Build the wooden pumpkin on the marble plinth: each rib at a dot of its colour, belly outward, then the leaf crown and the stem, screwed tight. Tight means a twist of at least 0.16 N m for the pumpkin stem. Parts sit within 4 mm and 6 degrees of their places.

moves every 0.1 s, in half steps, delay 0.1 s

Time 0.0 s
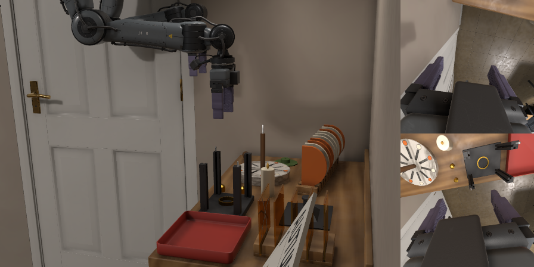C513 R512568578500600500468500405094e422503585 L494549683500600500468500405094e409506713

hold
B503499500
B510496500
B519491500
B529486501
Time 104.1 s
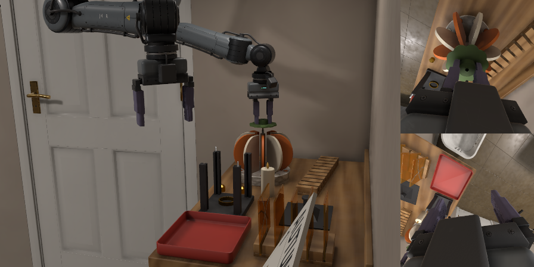C513 R478554492500600500406500465094e415494550 L546584623500600500600500502031e465503656

L500510500
L500512500
L500512500
L500510500
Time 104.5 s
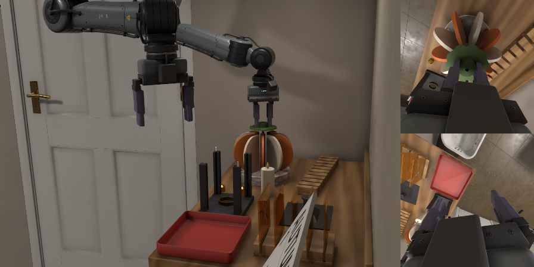C513 R478554492500600500406500465094e415494550 L546587623500600500600500502031e466503655

L500510500
L500510500
L500510500
L500512500
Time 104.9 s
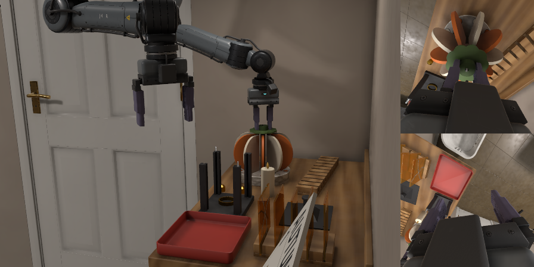C513 R478554492500600500406500465094e415494550 L546589623500600500600500502031e467503655

L500510500
L500506500
hold
hold
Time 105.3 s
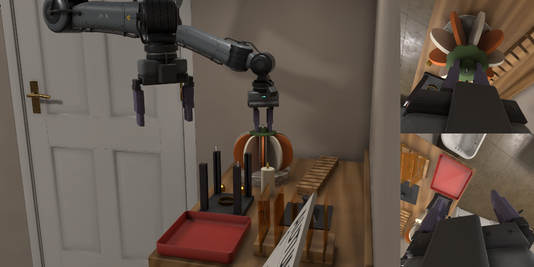C513 R478554492500600500406500465094e415494550 L546591623500600500600500502031e467504654

L500502500500500500513
hold
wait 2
L500500500
hold
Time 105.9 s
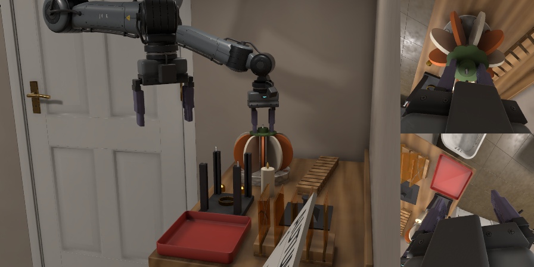C513 R478554492500600500406500465094e415494550 L546591623500600500600500502044e467504654

hold
hold
L500476506500498500500
L498456515503494503504
L492460551508482506500
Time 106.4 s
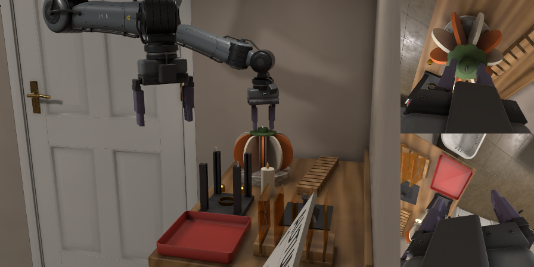C513 R478554492500600500406500465094e415494550 L546587624500600500600500504044e466503654

L488472587514470509509
L484484613518462511500
L483494621522458509514
L482500622524458508500
